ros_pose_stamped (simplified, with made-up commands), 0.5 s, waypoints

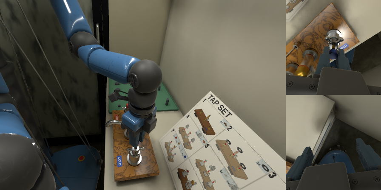R 344 -464 132, 18 -16 -97, -68 -73 0, 94. L 462 -219 147, 0 1 -100, -64 -77 -1, 18. Base. Camera 433 -507 511, 8 83 -56, 99 -2 11
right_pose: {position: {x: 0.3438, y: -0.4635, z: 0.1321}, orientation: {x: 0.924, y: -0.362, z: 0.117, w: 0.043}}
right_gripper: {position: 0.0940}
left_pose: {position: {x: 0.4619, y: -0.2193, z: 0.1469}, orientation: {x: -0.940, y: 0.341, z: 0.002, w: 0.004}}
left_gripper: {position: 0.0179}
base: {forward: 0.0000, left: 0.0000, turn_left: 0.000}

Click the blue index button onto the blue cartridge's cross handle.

right_pose: {position: {x: 0.3437, y: -0.4628, z: 0.1325}, orientation: {x: 0.924, y: -0.362, z: 0.117, w: 0.043}}
left_pose: {position: {x: 0.4620, y: -0.2190, z: 0.1352}, orientation: {x: -0.940, y: 0.343, z: 0.000, w: 0.001}}
left_gripper: {position: 0.0075}
base: {forward: -0.0001, left: 0.0001, turn_left: 0.000}
